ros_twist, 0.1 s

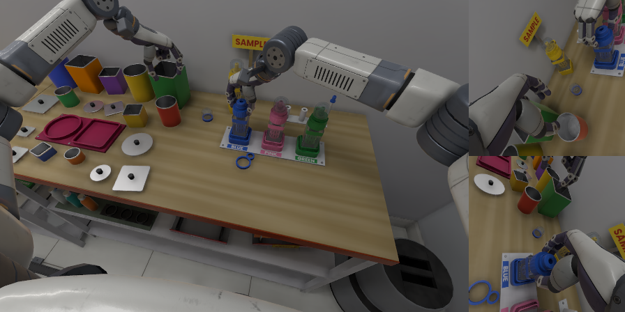R 614 111 136, 0 -1 -100, 53 85 0, 43, tips 14 18 124, 24 76 125, 6 75 125, -10 40 65, -21 39 58. L 649 349 193, 1 0 -100, -76 65 0, 54, tips 15 -12 124, 24 -81 126, 6 -82 125, -10 -40 66, -22 -39 59. Base. Camera 123 17 535, 60 14 -78, 23 -97 0

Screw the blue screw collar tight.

right_twist: {linear: {x: -0.001, y: 0.004, z: -0.003}, angular: {x: 0.03, y: 0.00, z: -1.63}}
right_gripper: {position: 0.027}
right_thumb: {thumb_x: 0.005, thumb_y: 0.026, thumb_z: -0.011}
right_index: {index_x: 0.000, index_y: -0.023, index_z: -0.010}
right_middle: {middle_x: 0.002, middle_y: -0.025, middle_z: -0.006}
right_ring: {ring_x: 0.000, ring_y: 0.000, ring_z: -0.014}
right_little: {little_x: 0.005, little_y: 0.005, little_z: -0.014}
left_twist: {linear: {x: 0.000, y: 0.000, z: 0.000}, angular: {x: 0.00, y: 0.00, z: 0.00}}
left_gripper: {position: 0.054}
left_thumb: {thumb_x: 0.000, thumb_y: 0.000, thumb_z: 0.000}
left_index: {index_x: 0.000, index_y: 0.000, index_z: 0.000}
left_middle: {middle_x: 0.000, middle_y: 0.000, middle_z: 0.000}
left_ring: {ring_x: 0.000, ring_y: 0.000, ring_z: 0.000}
left_little: {little_x: 0.000, little_y: 0.000, little_z: 0.000}
cmd_vel: {linear: {x: 0.000, y: 0.000}, angular: {z: 0.00}}
